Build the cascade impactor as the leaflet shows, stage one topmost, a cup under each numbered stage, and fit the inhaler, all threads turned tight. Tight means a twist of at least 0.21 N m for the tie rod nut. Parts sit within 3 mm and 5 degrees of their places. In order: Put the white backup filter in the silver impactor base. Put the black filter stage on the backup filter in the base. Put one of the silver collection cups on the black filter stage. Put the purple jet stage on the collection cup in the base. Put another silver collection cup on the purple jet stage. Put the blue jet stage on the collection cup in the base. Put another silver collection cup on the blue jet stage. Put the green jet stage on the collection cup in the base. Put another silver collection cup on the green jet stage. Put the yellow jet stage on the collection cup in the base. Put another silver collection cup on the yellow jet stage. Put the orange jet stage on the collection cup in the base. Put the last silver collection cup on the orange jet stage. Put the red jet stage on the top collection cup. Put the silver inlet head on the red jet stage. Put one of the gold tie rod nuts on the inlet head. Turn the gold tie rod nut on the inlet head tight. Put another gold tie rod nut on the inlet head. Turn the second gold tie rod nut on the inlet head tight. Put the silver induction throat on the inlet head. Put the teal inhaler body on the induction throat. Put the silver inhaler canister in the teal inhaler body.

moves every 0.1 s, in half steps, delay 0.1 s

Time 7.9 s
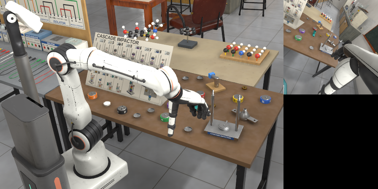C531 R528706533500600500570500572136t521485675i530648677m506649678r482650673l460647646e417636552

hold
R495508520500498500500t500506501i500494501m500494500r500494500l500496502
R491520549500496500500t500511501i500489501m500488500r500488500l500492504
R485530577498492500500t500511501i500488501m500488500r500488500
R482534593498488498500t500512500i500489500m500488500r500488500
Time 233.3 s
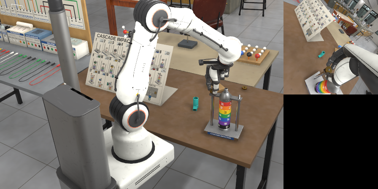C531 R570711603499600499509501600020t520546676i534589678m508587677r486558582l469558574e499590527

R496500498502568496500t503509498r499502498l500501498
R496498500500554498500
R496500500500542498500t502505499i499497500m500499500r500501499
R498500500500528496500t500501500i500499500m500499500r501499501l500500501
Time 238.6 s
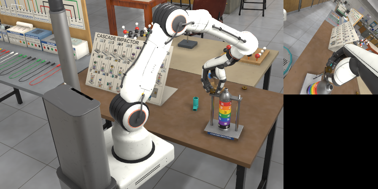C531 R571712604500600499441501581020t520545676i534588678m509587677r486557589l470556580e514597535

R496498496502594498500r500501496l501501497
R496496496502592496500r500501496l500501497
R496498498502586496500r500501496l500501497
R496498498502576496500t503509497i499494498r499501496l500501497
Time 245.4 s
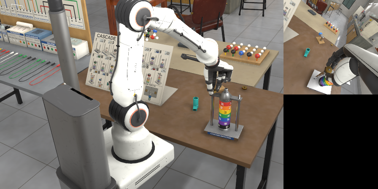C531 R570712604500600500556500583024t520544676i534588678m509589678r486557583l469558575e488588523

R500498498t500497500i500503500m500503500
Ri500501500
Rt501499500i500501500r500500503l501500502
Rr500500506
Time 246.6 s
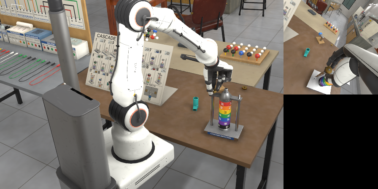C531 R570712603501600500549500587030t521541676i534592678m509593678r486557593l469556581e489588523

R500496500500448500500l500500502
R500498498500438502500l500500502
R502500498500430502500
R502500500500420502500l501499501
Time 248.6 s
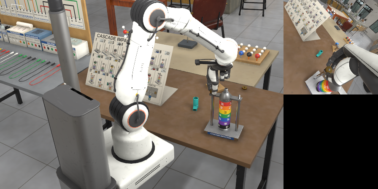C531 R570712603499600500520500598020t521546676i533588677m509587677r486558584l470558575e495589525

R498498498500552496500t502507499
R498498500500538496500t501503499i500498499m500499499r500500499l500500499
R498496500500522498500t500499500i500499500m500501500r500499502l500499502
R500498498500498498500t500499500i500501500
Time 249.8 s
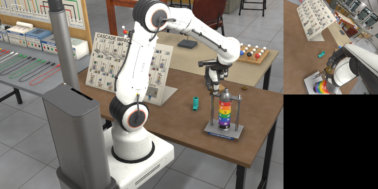C531 R570712604502600500463500593027t521543676i534591677m509591677r486557585l469558577e508594532

R502502498498406504500t501503501i500497501m500496501
R500502500498410504500m500496500
R500500500498436504500t500502499i500498499m500499499l500500501
R500500498498468502500t500501500i500497499m500499499
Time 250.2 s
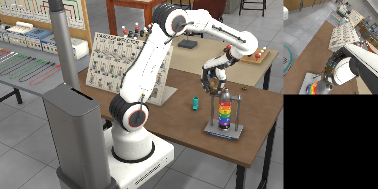C531 R571712604502600501418501557023t522545677i534590679m509588678r486557594l470555584e521603541

R498500496498518502500i499497499
R498500496498564502500t500501500i499498500
R498498496500588502500t500506498i499497499m500498499r500500498l501501498
R498496498502592500500t501510497i499495498m500496498r500500496l501501496
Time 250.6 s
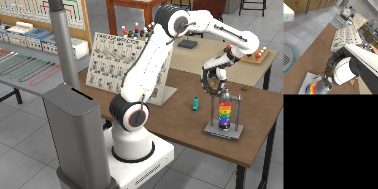C531 R571712603500600499433501575023t521545677i534589678m509588678r485557594l469555584e516599536

R498496498502592498500i499494498
R496496496502590498500t502510498m500496499r500500496l501501496
R496496498502590496500r500500496l501501497
R496496498502586496500r500501496l501501497
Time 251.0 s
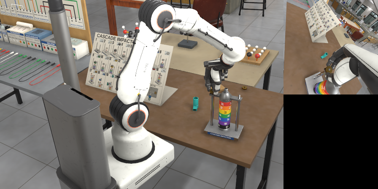C531 R571712603499600499496501600020t521546676i534588678m509587677r486557589l470557579e500591528

R496496498502572496500t502510497r500501496l500501497
R498496498500560496500
R498496498500546498500t502506498i500497499m500498499
R498496500500530498500t500501500i500499500m500499500r500500501l501499501
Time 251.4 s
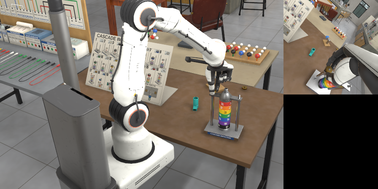C531 R570712603499600500545500589020t521546676i534589678m509587677r486558585l470558576e490588524

R498496500500518498500t500499500i500501500m500501500r500500502
Rt500498500m500501500
Rt500498500i500502500m500502500l500500501
Rt500498500i500503500m500503500
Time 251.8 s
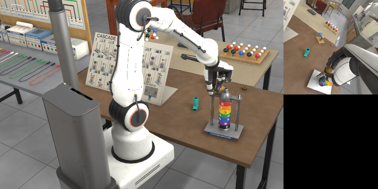C531 R570712603500600500556500583024t520543676i534590678m509588678r486557586l470557577e488588523

Rt500498500
R500500498500494498500i500501500r500500501l501500501
R500500498500478500500t501498500m500501500r500500503l500500502
R500498498500462500500m500501500
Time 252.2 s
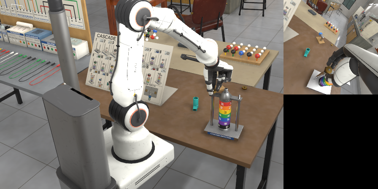C531 R570712603501600500552500585029t520541676i534592678m509591678r486557587l470557578e489588523

R502498498500448500500r500500503l500499502
R500500498500438500500m500501500r500500503l500500502
R502500498500430502500r500500503l500500502
R502500500500418502500i500501500r500500503l500500502
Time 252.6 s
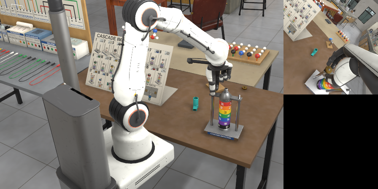C531 R570712603502600500506500600030t521540676i534592678m509592678r486557591l469557581e498590527

R502500500500410502500l501500502
R502500498500406504500
R502500498498406504500t500504500i500496500m500496500r500500501l501499502
R500500498498406504500
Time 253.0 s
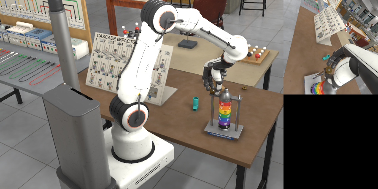C531 R571712603502600501447501585031t521540676i534593678m509592678r486557593l470557583e514598535

R500500498498420504500t500504500i500495500m500495500
R500502500498452504500t500501500i499500500m500499500
R498502498496492502500t501504499i499498499m500499499r500500498l500500499
R498500496498542502500t501508498i499496499m500498499r500500496l501500496
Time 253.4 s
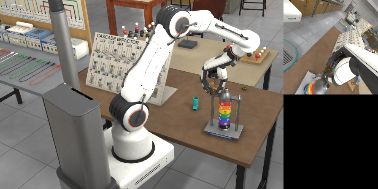C531 R571712604501600501414500551024t521544676i534590678m509588678r486557594l470556584e521604541

R498498496500578502500t501509497m500496498r500500496
R498498496500590500500t501509498i500495499m500495499r500500496l501501496
R496498498502592498500i499494498r500500496l501501496
R496496496502592498500t502508498r500500496
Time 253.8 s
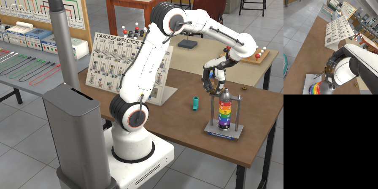C531 R571712604500600499455501589021t521546676i534588678m509587677r486557589l470556580e510595533

R496496496502590498500t502509498i499496499r500501496l500501497
R496498498502586496500r499501496l500501497
R496498498502582496500
R496498498502566496500r499501496l500501497
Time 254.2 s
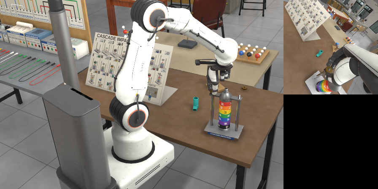C531 R570712603499600500520501598021t521545676i533588678m509587678r486558584l470558576e495589525

R496498498500552498500t502508498
R498498500500538498500t501504499i500498499m500499499r500500499l500500499
R498498500500522498500t500499500i500500499m500500499r500499502l500499502
R498498498500498498500t500499500i500501500m500501500
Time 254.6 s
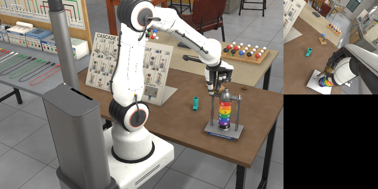C531 R570712603499600501553500585022t521545676i534589678m509587677r486558582l469558574e489588523

R498498500498472498500t500498500i500502500m500501500
R500498500500454498500t500498500i500502500m500502500
R502498498500442500500t500498500i500502500m500502500
R502498498500434500500i500501500
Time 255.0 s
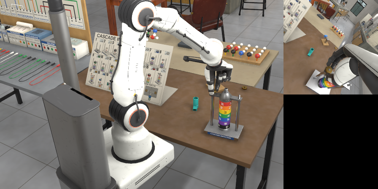C531 R570712603501600500532500595026t521543676i534591678m509590677r486557584l469557575e494589525

R502500498500424502500t500499500m500502500r500500504l501499503
R502500498500412502500t501499500i500501500m500502500r500500506l501497504
R502500498500408502500r500499505l501497504
R500500498498408504500t501501500i500499500m500499500r500500507l501499507
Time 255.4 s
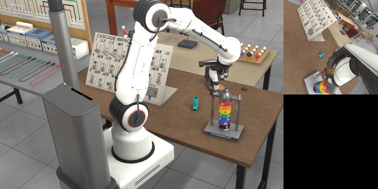C531 R571712603502600500471501596029t521542676i534592678m509592678r486557588l470555579e508594532

R500502500498408504500t500504500i500496500m500496500
R500502500498410504500l500501504
R500500498496436504500i500496500m500496500
R500500498496468504500i499500500m500500499r500500499l500501499
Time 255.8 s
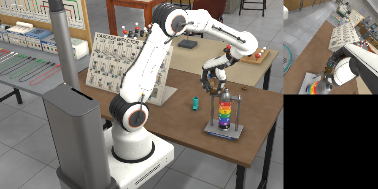C531 R571712604502600501418501557024t521544676i534589678m509589678r486557594l470555585e521603541

R500500498498520502500t500505498i499498499m500499499r500501497l501501497
R498500496498564502500t501509497i499496498m500497498r500500496l501501496
R496498496500586500500r500500496l501501496
R498498496502592500500m500495499r500500496l501501496
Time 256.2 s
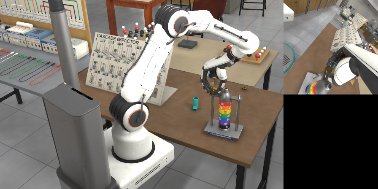C531 R571712604500600499433501574022t521546675i533589677m509589677r486557591l470556582e516599536

R498496496502592498500r500500496l501501497
R496496498502592498500r500501496l500501497
R496496498502590496500r500501496l500501497
R496496498502586496500
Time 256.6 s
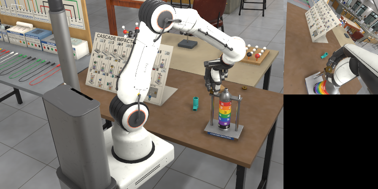C531 R571712603499600499496501600021t521545675i533588677m509588677r486558586l470558577e500591528

R496496498502572496500r500501496l500501497
R496496498502560496500
R498498498500546498500t501505499i500498500m500498499
R498498500500532498500t500501500i500499500m500499500r500500501l500499501
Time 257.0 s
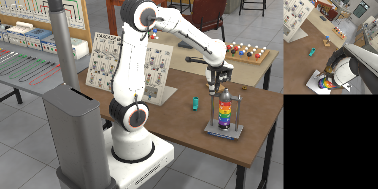C531 R570712603499600500546500589021t521546675i533588677m509588677r486559582l469559574e490588524

R498496500500518498500t500499500i500501500m500501500r500499502l500499502
Rt500498500i500502500
Rt500499500r500500501
hold
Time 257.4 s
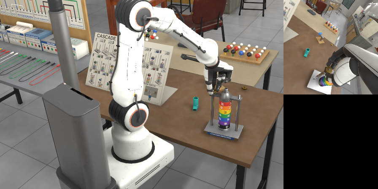C531 R570712603500600501556500583025t520543676i534590677m509589678r486558584l469558576e488588523

Ri500499500
R500500498500494498500
R500500498500478500500
R500500498500462500500
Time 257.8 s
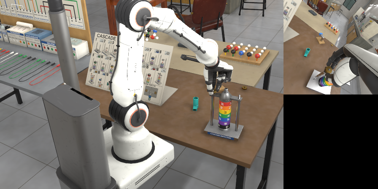C531 R570712603501600500549500587025t520543676i534589677m509589678r486558584l469558576e489588523

R500498498500448500500
R500498498500438500500
R502498498500430502500
R502500498500416502500
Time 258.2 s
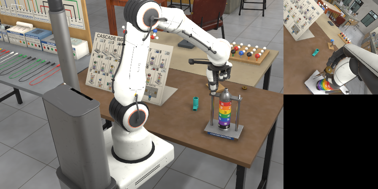C531 R570712603502600500505500600025t520543676i534590677m509589678r486558584l469558576e498590527

R502502498500410502500
R502502498500406504500
R502500498498406504500t501502501i500498501m500501500r499499510l501498509
R500500500498406504500t501501500i500501500m500499500l501498508
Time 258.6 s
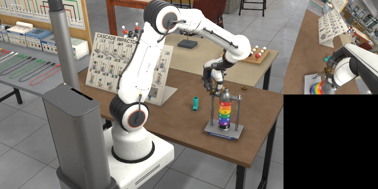C531 R571712604502600501439500579025t521544676i534590678m509589678r486558586l469557578e514598535

R500500500496422504500t501505499i499498499m500497499r500500505l501499504
R500502498496450502500t501508497i499496498m500495498r500500496l501501496
R500500498498492502500t501508498r500500496l501501496
R498500496498542502500r500500496l501501496
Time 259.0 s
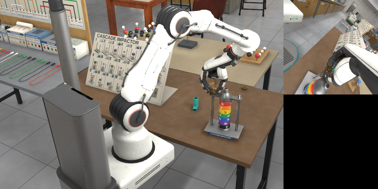C531 R571712604501600501415501553021t522546675i534589677m509588677r486557589l470557580e521604541

R498500496500578502500m499496499r500501496l500501497
R498498496500590500500l500501497
R496498496502590500500r500501496l500501497
R496498498502592498500i499496499r500501496l500501497
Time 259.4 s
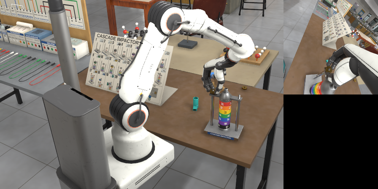C531 R571712603499600499462501592020t521546675i534589677m508587677r486558585l470558576e511595533

R496498498502592498500
R496498498502586496500t501507498r499501497l500501497
R496498498500580496500
R498498498500564496500r499502498
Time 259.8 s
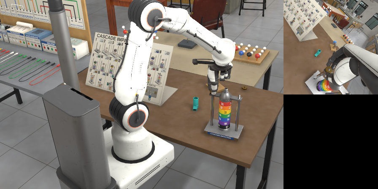C531 R570712603499600500527501596020t521546675i534589677m508587677r486559580l469559573e495589525

R498498498500552496500
R498498498500540496500t501503500i500498500m500499500r500501500
R498498500500524496500t500499500i500499500m500501500r500499501l500500501
R500500500500498498500t500499500i500501500
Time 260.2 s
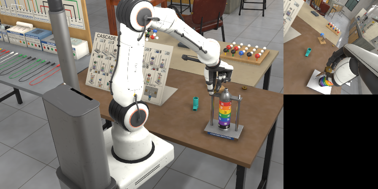C531 R570712603500600500554500584021t521546676i534589677m508587677r486560580l469559572e489588523

R500500500500470500500t500498500i500502500m500502500
R502500498500454500500m500501500
R500498498500444500500
R500498500500434500500i500499500
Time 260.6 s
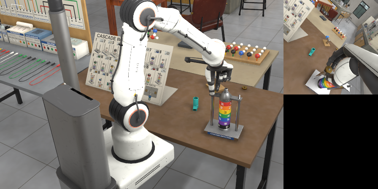C531 R570712603501600500526500597025t521544676i534591677m508589677r486559581l468559573e494589525

R502498500500424500500
R502500498500412502500
R502500498500408504500
R502500498500406504500t501499501m501500501r500498510l502497509
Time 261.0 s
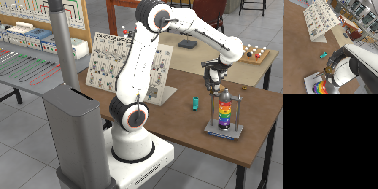C531 R571712603502600500463501593024t521544676i534590677m508589677r486559581l468559573e509594532

R500500500498408504500i500501501m501501501r500498513l502496511
R500502500498408504500t501503500i499499500m501499500r500499510l501497509
R502502498496436504500t501509498i499496499m500496498r500501499l500500499
R500500498496468502500t501511497i499494498m500494498r500500496l501501496
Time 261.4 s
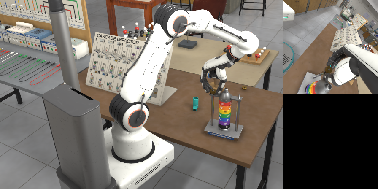C531 R571712604501600501416501554023t522545676i533590678m509589678r486557592l470556583e521603541

R498498498498518502500r500500496
R498498496500564502500t500506499m500496499r500501496l501501497
R498498496500588502500t500507498r500501496l501501497
R498498496500590500500t501508498r500501496l500501497
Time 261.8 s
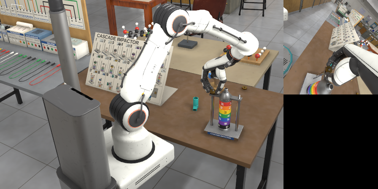C531 R571712604500600499439501580020t521546676i534589677m509587677r486558586l470557578e516599536

R498498496502592498500r500501496l500501497
R496498498502592496500r500501496l500501497
R496498498502590496500
R496498498502584498500r499501497l500501497
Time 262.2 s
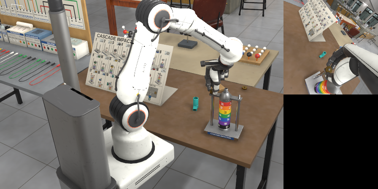C531 R570712603499600499505501600020t521546676i534589677m509587677r486559582l470558574e500591528

R498496498502572498500
R498496498500560496500
R498498498500546496500t501505499i499497500m500498499r500501500
R498498500500532496500t500501500i500499500m500499500r500500501l500500501
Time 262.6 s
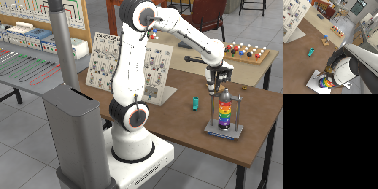C531 R570712603499600500549500587020t521546676i534589677m509587677r486559580l469559572e490588523

R498498500500518498500t500499500i500501500m500501500
R500498500t500499500m500502500
Rt500498500i500502500m500502500
Ri500502500m500502500
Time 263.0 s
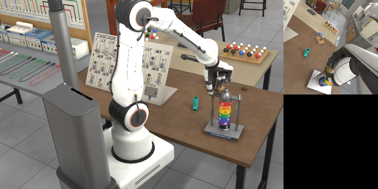C531 R570712604500600500556500583025t521543676i534591678m509590678r486559581l468559573e489588523

hold
R498498498500494500500i500500499
R498498498500478500500i500498500
R500500498500462500500t500499500i500499500m500502500r500498503l501499502
R502500498500448500500t500498500i500500501r500497504
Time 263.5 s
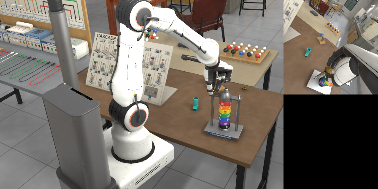C531 R570712603500600500546500589026t521543676i534591677m509591678r486559581l468559573e491588524

R502500498500438500500i500501500r500497504l500499502
R502498498500428500500i500501500r500500503l501498505
R502500500500418502500t501499500i500501500r500502506l500499504
R502500500500410504500r500501506l502497505
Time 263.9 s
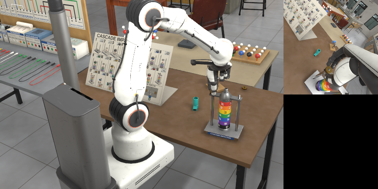C531 R570712603502600500498500600029t521542676i534591678m509592678r486556586l469557578e502591529

R502500498500406504500r500500506l501498504
R500500498498406504500t500503500i500497500m500496500r500500504l501499505
R500502498498408504500i500496500r500500503
R500502500498420504500t500503500i500496500m500496500
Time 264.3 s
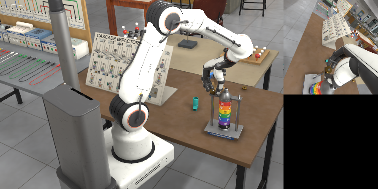C531 R571712604502600501433501574027t521542676i534590678m509591678r486557593l470555583e518600538

R500500500498450502500t500499500i499500500m500501500
R500500498496494502500t500502499i499499499m500499499r500500499l500500499
R498500496498542502500t500506499i499497499m500498499r500500496l501501497
R498500496500578502500t501509498i499494499m500495499l501501496
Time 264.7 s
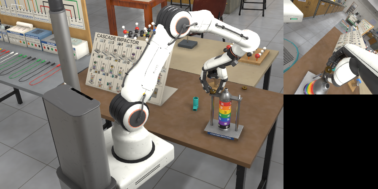C531 R571712604501600500417501556024t522544676i533590678m509589677r486557593l470555584e520602540

R498496496500590500500r500500496l501501496
R498496496502592500500t502508498i499494498r500500496l501501496
R498496496502592498500i499494498m499496498r500500496
R496496496502588496500t502509498r500501496l500501497
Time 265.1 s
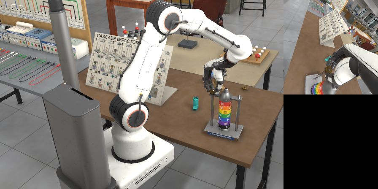C531 R571712603499600499470500596021t521546676i533589678m509587677r486557588l470557579e507593531

R496496498502588496500r500501496l500501497
R496496498502582496500m500497499r500501496l500501497
R496496498500566496500
R498496498500552496500t502508498r500501497l500501498
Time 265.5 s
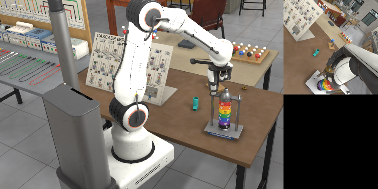C531 R570712603499600500532500595020t521546676i533589678m508587677r486558583l470558575e493588525

R498496500500538498500t501503499i500497499m500498499r500500499l500500499
R498496500500522498500t500499500i500500499m500500499r500500502l500500501
R498498498500498498500t500499500i500501500m500501500
R498498498500472498500t500498500i500502500m500502500
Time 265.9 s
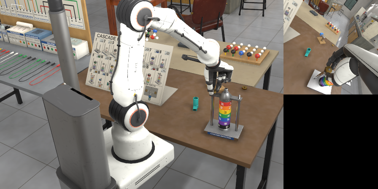C531 R570712603500600500552500585023t520545676i534590677m509588677r486558584l469558575e489588523

R500498500500454498500i500502500m500502500
R502498498500442500500
R502498498500434500500
R502500498500424502500
